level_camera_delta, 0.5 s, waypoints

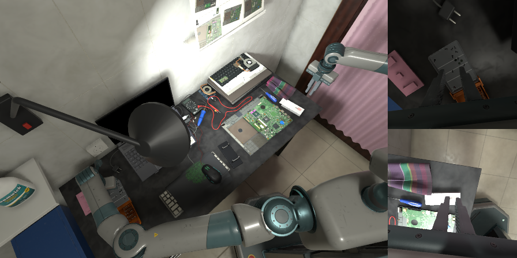R 564 983 734, 0 100 0, 64 0 -77, 13. L -450 1085 238, 0 100 -1, 98 0 21, 34. Base. Camera 1131, -5 88 47, 100 5 0

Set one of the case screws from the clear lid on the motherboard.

R500500500 L501501496534492512487 B500500500
